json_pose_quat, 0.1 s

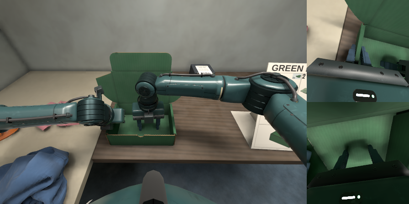R 438 18 15, 1 0 -100, 8 -100 0, 59. L 462 153 37, 59 -2 -81, 0 -100 3, 16. Base. Head 0 42. Camera 111 -1 445, 74 0 -67, 0 -100 0
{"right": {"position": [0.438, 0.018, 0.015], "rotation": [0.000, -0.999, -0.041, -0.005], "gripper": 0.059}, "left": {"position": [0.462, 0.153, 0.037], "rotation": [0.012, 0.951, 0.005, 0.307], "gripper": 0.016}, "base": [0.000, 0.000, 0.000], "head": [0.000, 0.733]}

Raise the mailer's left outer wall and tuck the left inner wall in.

{"right": {"position": [0.438, 0.018, 0.003], "rotation": [0.000, -0.999, -0.042, -0.004], "gripper": 0.060}, "left": {"position": [0.462, 0.159, 0.033], "rotation": [-0.002, 0.954, 0.006, 0.299], "gripper": 0.008}, "head": [0.002, 0.731]}
